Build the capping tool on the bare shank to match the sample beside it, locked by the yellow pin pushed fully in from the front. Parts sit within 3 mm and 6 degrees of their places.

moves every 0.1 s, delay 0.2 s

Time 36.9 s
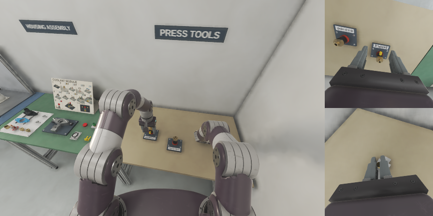C545 R598704377567564538549500413012e554607321 L477671366500600500402500518060e466565317

R499493499
R499486499
R499478499
R498474498501501500500
R488476493508506505500
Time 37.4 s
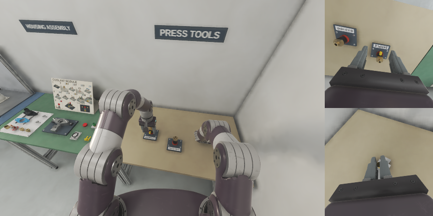C545 R598702377567564538549500413012e554605320 L477671366500600500402500518060e466565317

R476481488515512511500
R467485484520516515500
R463488482522517518500
R462490481523518519500
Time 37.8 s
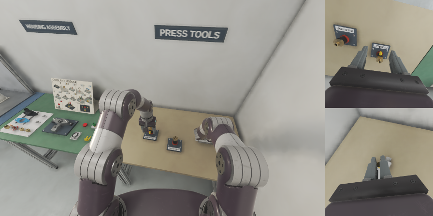C545 R593693375565565540541514410012e551595316 L477671366500600500402500518060e466565317

R461492481522518520500
R461495481521518521500
R461496482520518521500e485490482 Le500501500
R461498482519518522500e485489487
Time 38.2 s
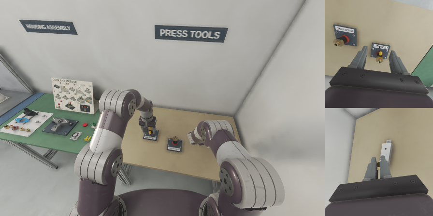C545 R577688368558567546510550414012e544589306 L477671366500600500402500518060e466565317

R461499482519518523500e485490488 Le500500502
R461501482518518524500e485492490 Le500501501
R460503482517517524500e485493492 Le500503500
R460504483516518525500e484496493
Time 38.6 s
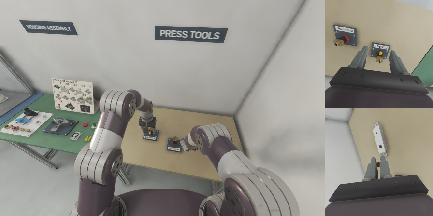C545 R559688360548570553466570438012e536585298 L477672366500600500402500518060e467566317

R460506484515518526500e484498495 Le500501501
R461510485513518526500e483502496
R461514486512518527500e483507496
R462518488511519527500e482511499
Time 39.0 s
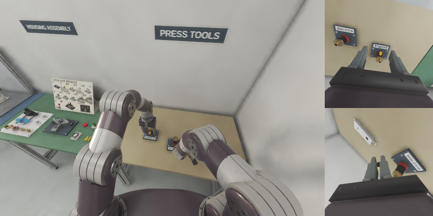C545 R544690354538572558433565463012e531584296 L477672366500600500402500518060e467566317

R465522490509520526500e480516503
R469527493508520525500e483522503 Le500501499
R475528497507518522500e486524505 Le500499500
R484523498504514516500
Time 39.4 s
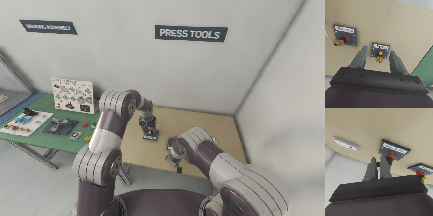C545 R527697349527575561406534499012e521589296 L477671366500600500402500518060e466565317

R490515499502509511500
R495508499
R499502499501501502500
hold
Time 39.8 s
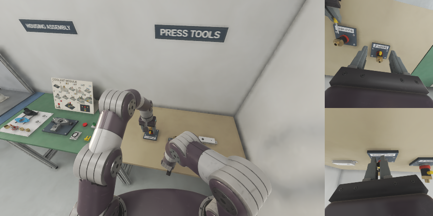C545 R521706348522576561403515517012e519595297 L478671366500600500402500518060e467565316

hold
R500499500
R500499502
R501499504
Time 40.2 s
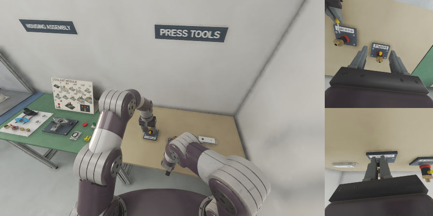C545 R521706348522576561403513518012e519596297 L477671366500600500402500518060e467565317

R501499505
R501499505501501500500
R501499505
R501499505
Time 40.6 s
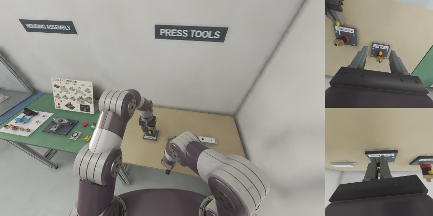C545 R521706351522576561403514518012e519596298 L477671366500600500402500518060e467565317

R501499505
R501499505
R501499505
R501499504
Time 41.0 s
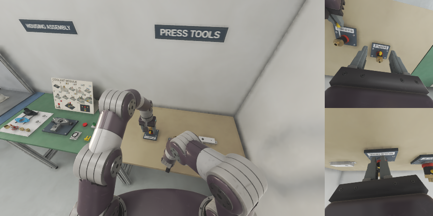C545 R521706353522576561403513519012e520597299 L477671366500600500402500518060e467565317

R501499504
R501499505
R501499505
R501499505
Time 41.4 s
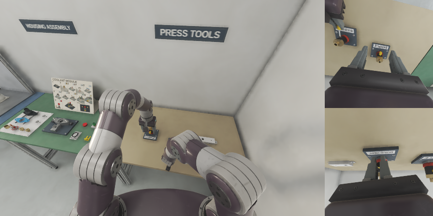C545 R522706355522576561403513519012e520597300 L477671366500600500402500518060e467565317

R501499505
R502499505
R502499505
R501499505
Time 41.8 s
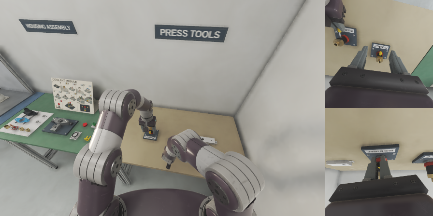C545 R522706358522576561403513519012e521597301 L477671366500600500402500518060e467565317

R501499505
R501499505
R501499504
R501499504
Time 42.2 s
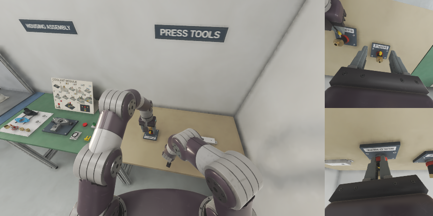C545 R523706360522576561403513519012e521598302 L477671366500600500402500518060e467565317

R501499504
R501499505
R502499505
R501499504
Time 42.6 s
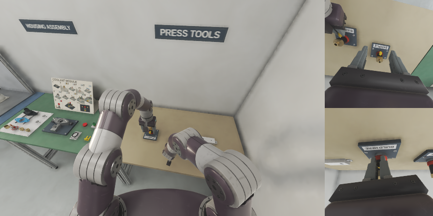C545 R523706363522576561403513519012e522598304 L477671366500600500402500518060e467565317

R501499502
hold
hold
hold
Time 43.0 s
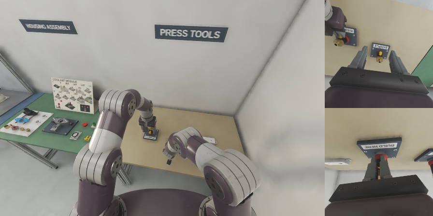C545 R524706364522576561403513519012e522598305 L478671366500600500402500518060e467565317

R500499501500500500528
hold
hold
hold
R500496497
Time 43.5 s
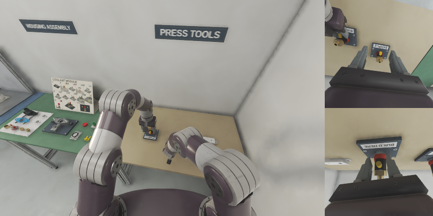C545 R523706365522576561403513519040e522598305 L477671366500600500402500518060e466565317

R499491494
R497482491
R496468488
R497457486e502461485 Le500501502
